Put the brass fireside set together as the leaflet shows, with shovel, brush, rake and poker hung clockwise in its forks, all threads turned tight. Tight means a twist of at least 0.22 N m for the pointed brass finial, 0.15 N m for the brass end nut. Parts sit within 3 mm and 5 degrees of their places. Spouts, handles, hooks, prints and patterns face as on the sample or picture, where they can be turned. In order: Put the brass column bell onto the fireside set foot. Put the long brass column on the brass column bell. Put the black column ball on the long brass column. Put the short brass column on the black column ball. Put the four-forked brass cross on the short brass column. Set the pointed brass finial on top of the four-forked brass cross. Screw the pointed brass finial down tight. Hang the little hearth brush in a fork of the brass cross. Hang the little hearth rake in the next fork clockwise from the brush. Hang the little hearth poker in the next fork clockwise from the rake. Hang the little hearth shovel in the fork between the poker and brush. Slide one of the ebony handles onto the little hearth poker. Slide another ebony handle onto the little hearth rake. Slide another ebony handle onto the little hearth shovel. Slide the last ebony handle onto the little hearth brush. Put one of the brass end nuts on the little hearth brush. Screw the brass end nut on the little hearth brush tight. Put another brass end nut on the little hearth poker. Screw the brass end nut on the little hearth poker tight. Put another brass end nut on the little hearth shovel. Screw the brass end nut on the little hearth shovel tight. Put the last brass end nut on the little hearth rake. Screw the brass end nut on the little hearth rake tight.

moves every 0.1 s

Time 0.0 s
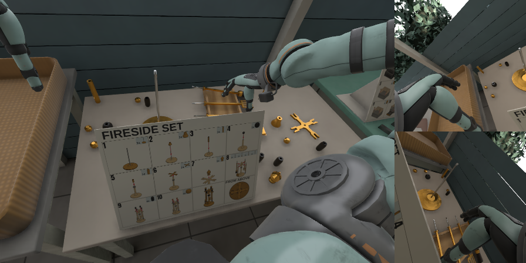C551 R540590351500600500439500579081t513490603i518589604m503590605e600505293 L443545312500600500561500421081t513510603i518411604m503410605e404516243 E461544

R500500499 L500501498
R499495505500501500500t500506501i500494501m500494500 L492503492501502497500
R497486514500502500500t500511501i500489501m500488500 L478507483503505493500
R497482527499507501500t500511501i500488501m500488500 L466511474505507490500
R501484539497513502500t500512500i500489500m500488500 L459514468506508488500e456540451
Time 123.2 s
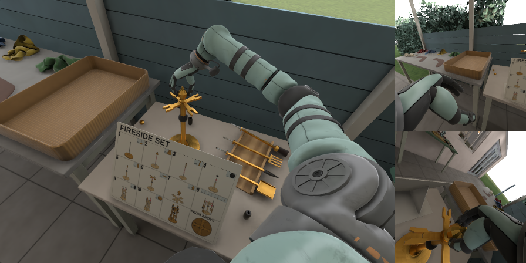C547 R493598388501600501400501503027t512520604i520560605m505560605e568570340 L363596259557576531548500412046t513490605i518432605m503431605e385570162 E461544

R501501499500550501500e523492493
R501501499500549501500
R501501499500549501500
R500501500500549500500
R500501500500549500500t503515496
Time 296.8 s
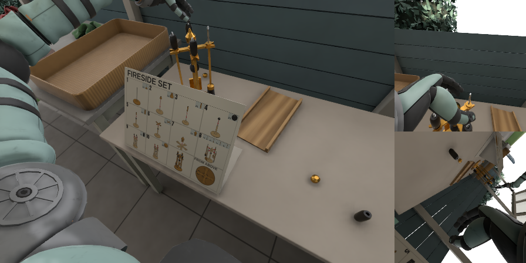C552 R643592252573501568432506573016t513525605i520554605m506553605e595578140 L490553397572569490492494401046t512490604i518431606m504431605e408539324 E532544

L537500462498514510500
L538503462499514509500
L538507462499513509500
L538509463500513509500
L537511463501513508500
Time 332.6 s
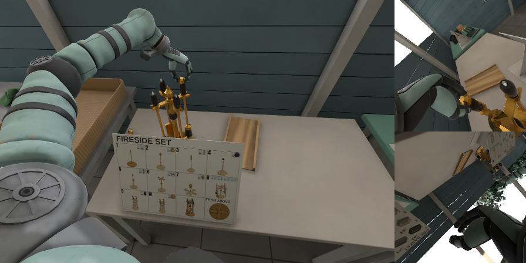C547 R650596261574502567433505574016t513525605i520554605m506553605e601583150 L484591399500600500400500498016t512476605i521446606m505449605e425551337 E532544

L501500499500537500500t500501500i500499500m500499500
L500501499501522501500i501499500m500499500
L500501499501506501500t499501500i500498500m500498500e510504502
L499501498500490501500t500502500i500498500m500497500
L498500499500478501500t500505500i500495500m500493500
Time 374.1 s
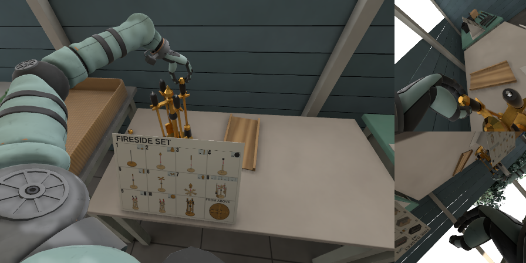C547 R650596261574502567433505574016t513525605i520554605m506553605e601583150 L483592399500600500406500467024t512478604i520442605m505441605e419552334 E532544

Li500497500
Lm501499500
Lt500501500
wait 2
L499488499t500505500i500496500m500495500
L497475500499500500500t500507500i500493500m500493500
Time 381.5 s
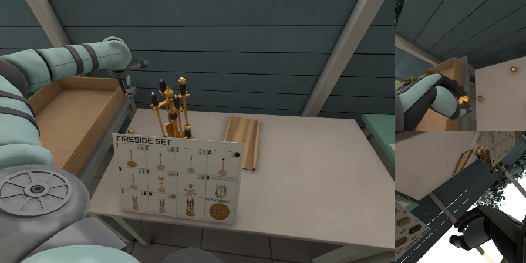C547 R650596262574501567433505574016t513525605i520554605m506553605e601583150 L429607403503599485555486418017t513476604i520446605m506446606e406544326 E532544

L530461491504490501500
L532465486505491502500
L535470481506492502500
L537479475507492502500
L537487470506494502500
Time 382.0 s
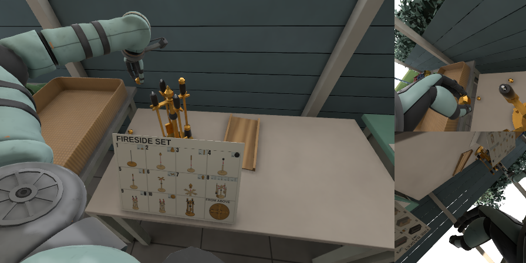C547 R650596262574501567433505574016t513525605i520554605m506553605e601583150 L449587394501600497570497429017t513476604i520446605m506446606e410539327 E532544

L532495471503497502500
L524502476
L513507485
L504508494
L500506499
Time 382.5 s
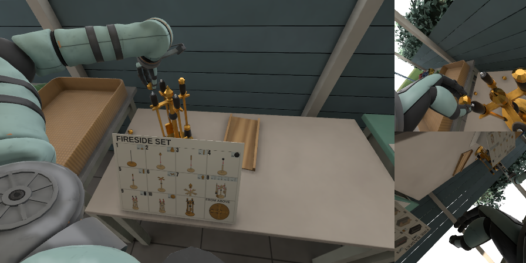C547 R650596262574502567433505574016t513525605i520554605m506553605e601583150 L459587384500600500572501431017t513476604i520447605m506446606e412538329 E532544

hold
hold
hold
L500501499
L500504498
L499506498
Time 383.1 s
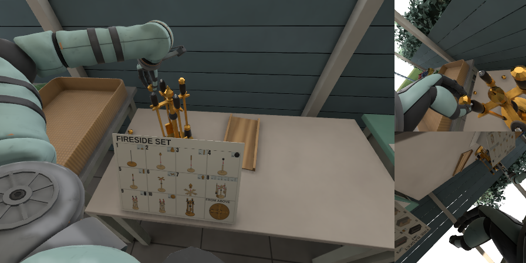C547 R650596262574502567433505574016t513525605i520554605m506553605e601583150 L459588384500600500572500431017t513476604i520447605m506446606e412539329 E532544

L499506499
L499505499
L499505499
L500506499
L500506499
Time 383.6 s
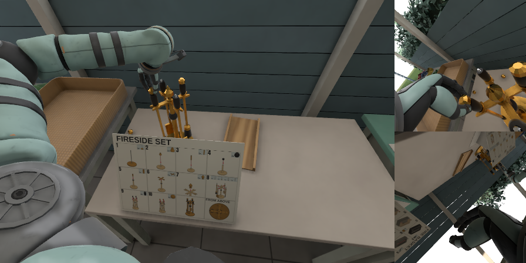C547 R650596262574502567433505574016t513525605i520554605m506553605e601583150 L459591384500600500572500431017t513476604i520446605m506446606e412540329 E532544

L500504500
hold
L499501499
hold
hold
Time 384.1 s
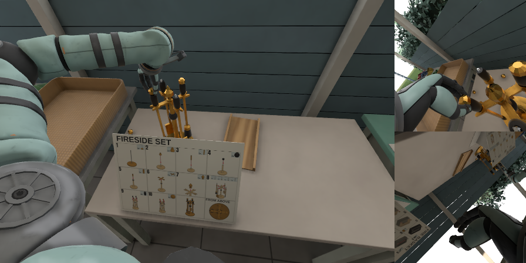C547 R650596262574502567433505574016t513525605i520554605m506553605e601583150 L459591384500600500572500431017t513476604i520447605m506446606e412540329 E532544

Lt502484495i498509497m499509496
hold
hold
hold
L500501500500501500500
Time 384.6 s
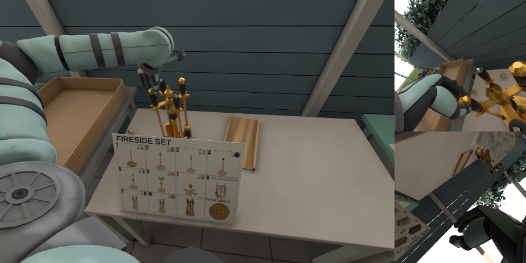C547 R650596262574502567433505574016t513525605i520554605m506553605e601583150 L459591384500600500572500430017t513476605i520447605m505447605e412540329 E532544

L500500499501510500500t502481494i499510497m500510496
L499501499501521499500t502480493
L498501499500534499500
L499501499500545500500t501480493
L499501499500550500500
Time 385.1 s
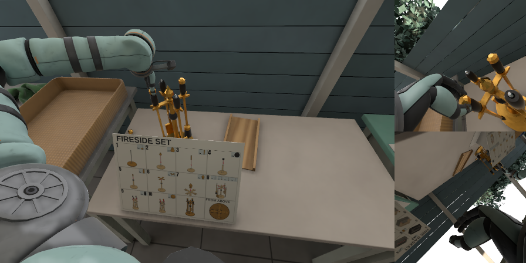C547 R650596262574501567433505574016t513525605i520554605m506553605e601583150 L459591384500600500522500402016t514476604i521447605m505447605e403538322 E532544

L499501499500550500500
L499501499500550500500
L499501499500550500500
L499501500500549499500
L498501501500548499500
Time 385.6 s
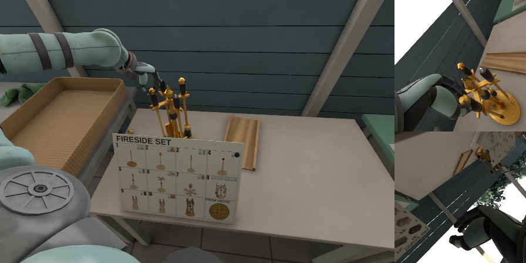C547 R650596262574501567433505574016t513525605i520554605m506553605e601583150 L459591384499600500434499425016t514475604i521447605m505447605e396532313 E532544

L499501501501548499500
L500501500501548499500t500484495i498509497m500508497
L500501500500541499500t500494499i499503499m500503499
L500501500500531499500t500501500i500499500m500499500
L500501500500517500500t500501500i500499500m500499500
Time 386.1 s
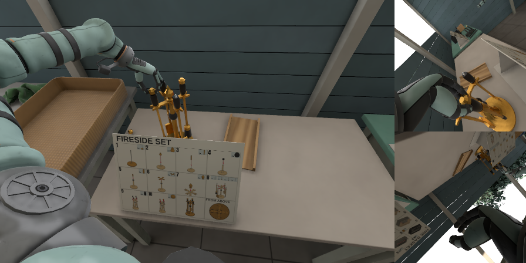C547 R650596261574502567433505574016t513525605i520554605m506553605e601583150 L459591384501600501401501484018t515477605i520446605m505446605e400539320 E532544

Lt499501500i500498500m500498500
L500501499499491500500t499502500i500498500m500498500
L500501499499479500500t499505500i500495500m500495500
L499501499500466500500t499507500i500493500m500493500
L499501498500455500500t499505500i500495500
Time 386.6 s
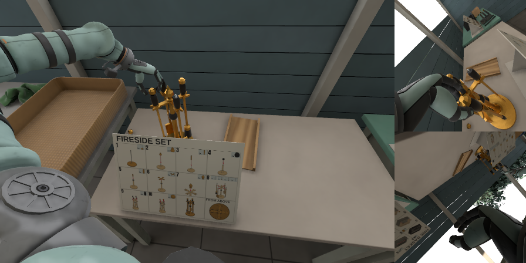C547 R650596262574501567433505574016t513525605i520554605m506553605e601583150 L459592384500600500412500452031t514483605i521439606m505439605e398536317 E532544

L500500498500451500500
L501500498499452500500t499500500
L501501499500451500500
L501501501501449500500
L500500502501449499500
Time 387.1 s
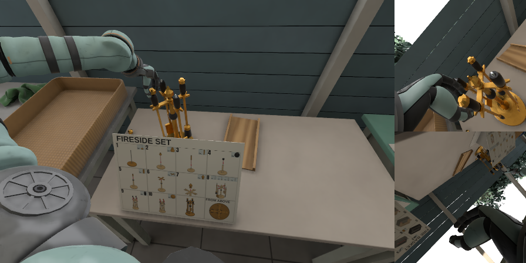C547 R650596262574501567433505574016t513525605i520554605m506553605e601583150 L459592384500600500486500401034t513484605i521438606m505437606e397533315 E532544

L499499502501448499500t500497500i499503500m500502500e518512523
L499500501500448500500t500493500i499506500m500505500
L500500500500450501500i500506500m500505500
L500501500500458501500t500494500i500506500m500506500
L500501500500469501500t500495500i500506500m500506500
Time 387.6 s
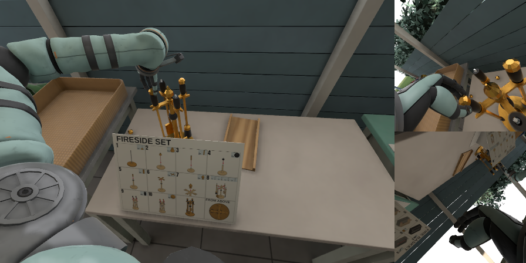C547 R650596262574502567433505574016t513525605i520554605m506553605e601583150 L459591384502600501563500422022t513478605i520444606m505443606e409540327 E532544

L499501499499482501500t500500499i500506500m500506500
L499501499499493501500t500498499i500502499m500501499
Lt501490497i499504498m500503498
Lt502481495i499506497m500505497
Lt503477492i498510496m500509496
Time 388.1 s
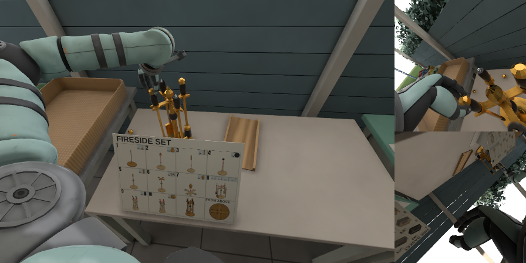C547 R650596262574502567433505574016t513525605i520554605m506553605e601583150 L459592384501600500574500433018t512476604i520446605m505446605e413541330 E532544

Li498511497
Lt503480493
L499500500500508500500
L499501499500518500500i498512496
L499501499500531500500
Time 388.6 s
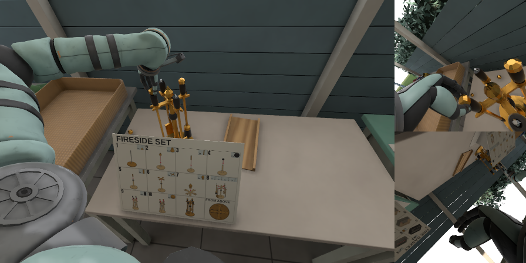C547 R650596262574502567433505574016t513525605i520554605m506553605e601583150 L459592384500600500560500420016t513475604i520446605m505446605e410540328 E532544

L499501499499543500500
L499501499500549500500
L499501499500551500500
L500501499500552500500
L500501499500552499500
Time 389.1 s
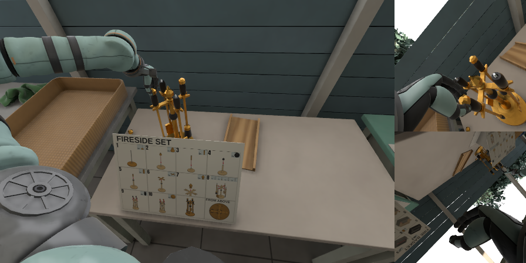C547 R650596262574501567433505574016t513525605i520554605m506553605e601583150 L459592384499600499472499404016t513475604i520446605m505446605e398534316 E532544

L499501500499551499500
L499501501500549499500
L499501501500548499500
L500501500500550499500t501481493m500508497
L501500500500544499500t500491498i499506499m500504499e511514516
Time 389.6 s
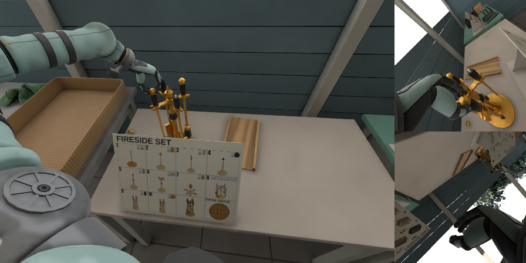C547 R650596262574501567433505574016t513525605i520554605m506553605e601583150 L459592384499600500407499464016t513475604i520446605m505447605e398536317 E532544

L500500500500534499500t499500500i500499500m500499500
L500500499500521499500t500501500
L500501499500509500500t500501500i500498500m500498500
L500501499500496500500t500502500i500498500m500498500
L500501499500483500500t500503500i500497500m500497500
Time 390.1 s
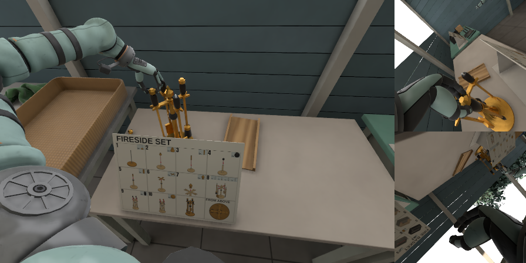C547 R650596262574502567433505574016t513525605i520554605m506553605e601583150 L459592384500600500402500482022t513478605i520443606m505444605e401539320 E532544

L500501499500470500500t500507500i500494500m500494500
L499500499500458500500
L499500499500452500500t500504500
L501500499500452500500t500501500
L501501499500452500500m500499501
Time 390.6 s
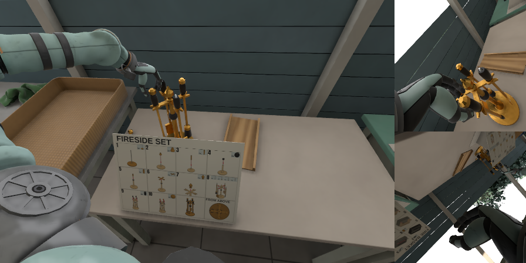C547 R650596262574501567433505574016t513525605i520554605m506553605e601583151 L459592384499600499437499422034t513484605i520437606m505438605e397532314 E532544

L500501500500450500500m500499501
L500500501501449500500m500499500
L499500501501449500500
L499500501501448501500t500494500i500507500m500506500
L499501501500448501500m500505500
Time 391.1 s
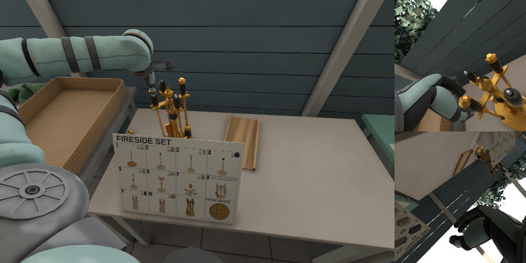C547 R650596262574501567433505574016t513525605i520554605m506553605e601583150 L459591384501600500536499407029t513481605i520441606m505440606e403537321 E532544

L500501500500455501500t500494500i500507500m500505500
L500501500500466501500t500495500i500507500m500506500
L499501499500478502500t500495500i500507500
L499500499500490501500t500500499i500507500m500506500
Lt500495498i499504498m500503498
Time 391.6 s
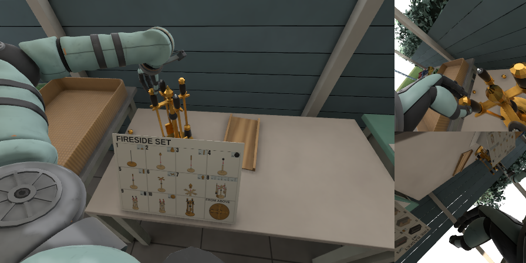C547 R650596262574502567433505574016t513525605i520554605m506553605e601583150 L459591384500600500574500432019t513479605i521449607m505446606e412541330 E532544

Lt501486496i498506497m500505497
Lt502477493i498507496m500507496
Li498509497m499508497
Li499510497m499510496
hold
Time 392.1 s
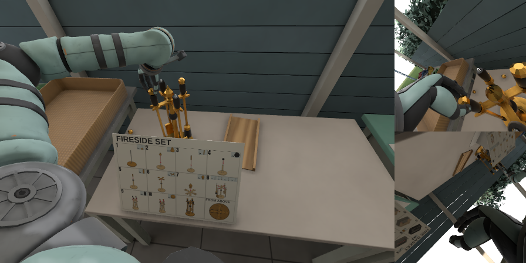C547 R650596262574502567433505574016t513525605i520554605m506553605e601583150 L459591384500600500573500432016t513475604i520448606m505445605e412541330 E532544

Li498511496
L499501499499509500500
L500501499499520500500
L499501498499532500500e479492483
L499501498500543500500
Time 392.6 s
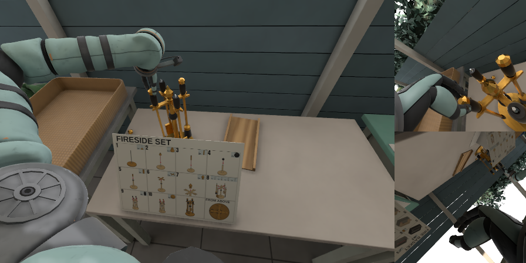C547 R650596262574502567433505574016t513525605i520554605m506553605e601583150 L459592384500600499552499414015t513475604i520449605m505446605e407540326 E532544

L500501499500549499500
L499501499500551499500
L499501499500551499500
L500501499499551499500
L499501499499551499500
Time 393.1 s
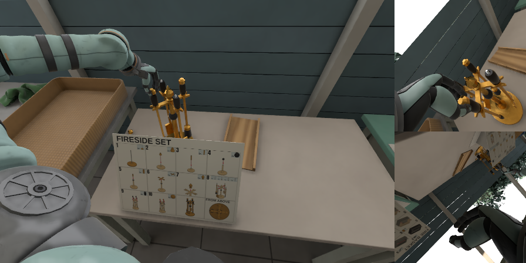C547 R650596262574501567433505574016t513525605i520554605m506553605e601583150 L460592384499600498461498408015t514475604i520449605m505446605e397533314 E532544

L499501500500551499500
L499501500500550499500
L499500500500549499500t500483494i499508497m500508497
L500501500500542498500t499493498i500504499m500503499
L500500500500532498500t499500500i500499500m500499500
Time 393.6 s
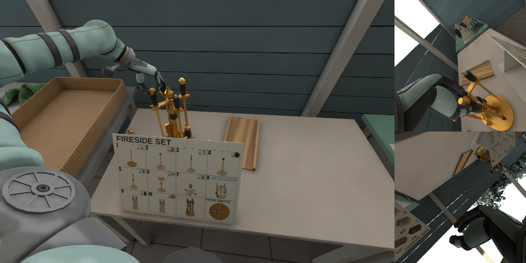C547 R650596262574501567433505574016t513525605i520554605m506553605e601583150 L459592384500600500402500479017t514476604i520448605m505446605e400539319 E532544

L500500500499519500500t500501500m500499500
Lt500501500i499498500m500498500
L500501499500492500500t500502500i499498500m500498500
L500501499500480500500t499504500i500495500m500496500
L499501499500467500500t499507500i500490500m500494500
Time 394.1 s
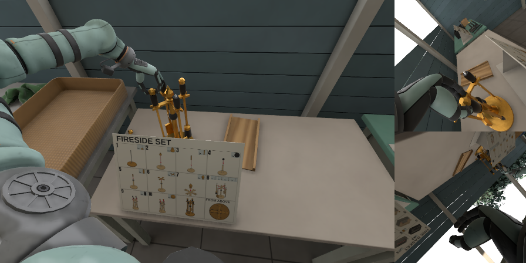C547 R650596262574501567433505574016t513525605i520554605m506553605e601583150 L459592384499600499405499469025t514480605i519443606m505442605e400539319 E532544

L499501499500455500500i500492500
L499500499500451500500t499503500i500496500m501496500
L500500499500451500500
L500501499500450501500
L500501500501449501500
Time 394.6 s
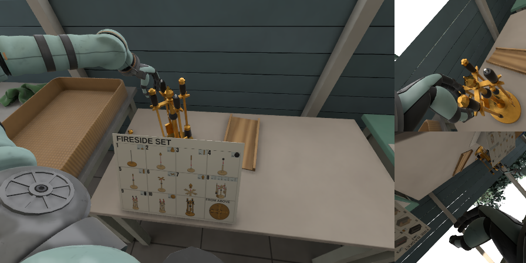C547 R650596262574501567433505574016t513525605i520554605m506553605e601583150 L459592383499600498467497406035t513485605i520437606m505437605e397533314 E532544

L500500502502448500500
L499500501501447500500t500497500i500502500m500501500e517512522
L499501500501448501500t500493500i500506500m500505500
L500500500500449502500
L500500500500456502500t500495500i500506500m500505500
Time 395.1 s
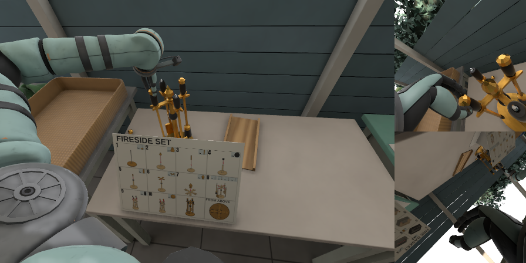C547 R650596262574502567433505574016t513525605i520554605m506553605e601583150 L459591384501600499558499419024t513479605i520443606m505441605e407539325 E532544

L500500500500467502500t500495500i500506500m500505500
L499501499500480501500t500496500i500506500m500505500
L499501499t499500500i500502500m500505500
Lt500494499i500504499m500502499
Lt501486495i499507497m500505497
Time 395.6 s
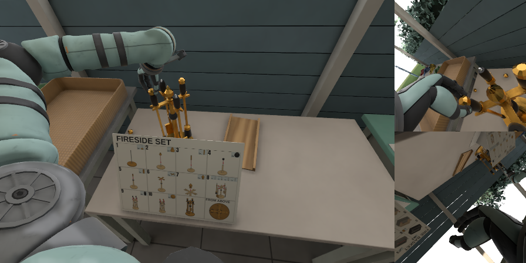C547 R650596262574502567433505574016t513525605i520554605m506553605e601583150 L459591384500600500576500435019t513478605i520447606m506445606e413541330 E532544

Lt502478492i499510496m499508496
hold
Li498511496m499510496
hold
L499500499500503500500
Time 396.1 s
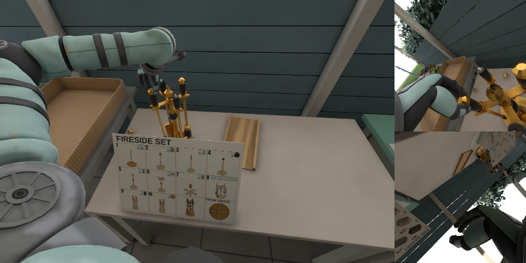C547 R650596262574502567433505574016t513525605i520554605m506553605e601583150 L459592384500600500576500435016t513475604i520447605m505445605e413541330 E532544

L500500500500512500500
L500500500500524500500
L499500499500537499500
L499500498500547499500
L499501498500551499500
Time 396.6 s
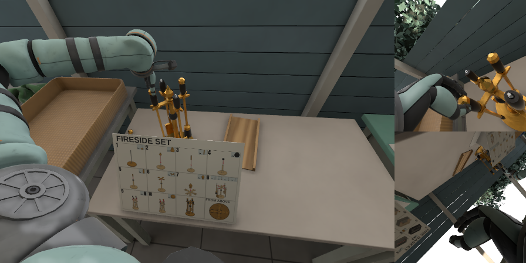C547 R650596262574501567433505574016t513525605i520554605m506553605e601583150 L459592384500600499533499406016t513475604i520447605m505446605e404539323 E532544

L499501499500552500500
L499501499500552500500
L499501499499552499500
L499500500499551499500
L499500501500550499500
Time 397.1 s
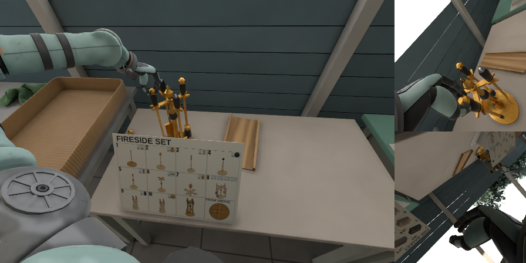C547 R650596262574501567433505574016t513525605i520554605m506553605e601583150 L459592384498600499433498426016t514475604i520447605m505446605e397533313 E532544

L499500501500550498500
L500500500500548498500t500486496i499508498m500506498e509515515
L500500500500540499500t500496499i500502499m500502499
L500500500500529499500t500501500i500499500m500499500
L500500499500515499500t500501500i500499500m500499500
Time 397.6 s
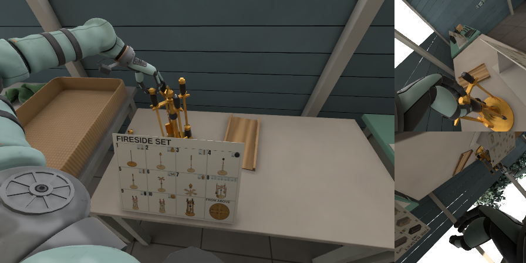C547 R650596261574502567433505574016t513525605i520554605m506553605e601583150 L459592384500600500401500488019t515477604i520446605m505445605e401540320 E532544

L500501499500502500500t499501500i500498500m500498500
L500501499500489501500t499502500i500498500m500497500
L500501499499477500500t499506500i500494500m500494500
L500501499500463500500t499507500i500493500
L499501499500453501500t499505500m501496500
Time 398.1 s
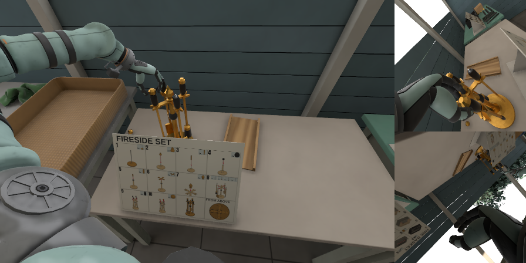C547 R650596261574501567433505574016t513525605i520554605m506553605e601583150 L459592384499600499415499448031t513483605i520439605m505439605e398536316 E532544

L499500498500451500500t499502500
L500500498500452500500
L500501500500451500500
L500500501501449500500
L500500501502448500500
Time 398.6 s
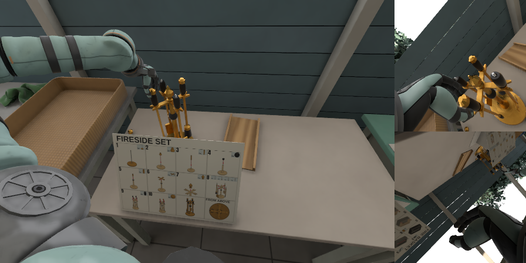C547 R650596262574501567433505574016t513525605i520554605m506553605e601583150 L459592383500600498481498402034t513484605i520437605m505438605e398533315 E532544

L499500501501448501500t500496500i500503500m500502500
L499500501500448501500t500494500i500505500m500505500e525515528
L499501500500450501500t500494500i500505500
L500501500500460502500t500495500i500505500m500505500
L500501500500472502500t500496500i500505500m500505500
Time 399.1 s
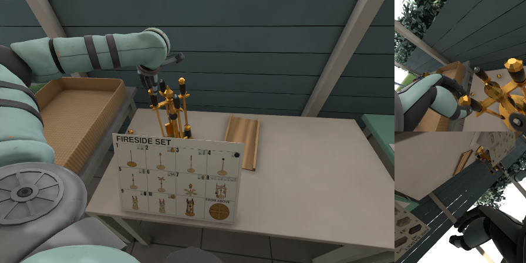C547 R650596262574502567433505574016t513525605i520554605m506553605e601583150 L459592384500600500569500428022t513478605i520444605m505443605e410540328 E532544

L499501499500484501500t500496500i500505500m500505500
Lt500501500i500506500m500505500
Lt501495498i499502499m500502499
Lt502487496i499505498m500504498
Lt502478493i498507497m499506497
